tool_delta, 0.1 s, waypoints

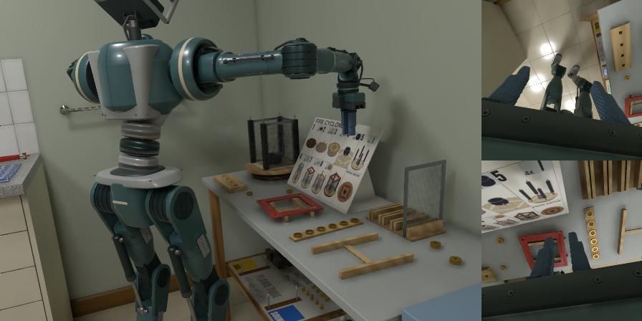R 324 230 1269, 0 100 0, 35 0 -94, 22. L -380 86 1724, 0 100 0, 98 0 -22, 91. Base. Camera 1251, -2 23 97, 100 8 0

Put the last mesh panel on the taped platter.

R508576508499500500503 L500500500500500500500 B500500500
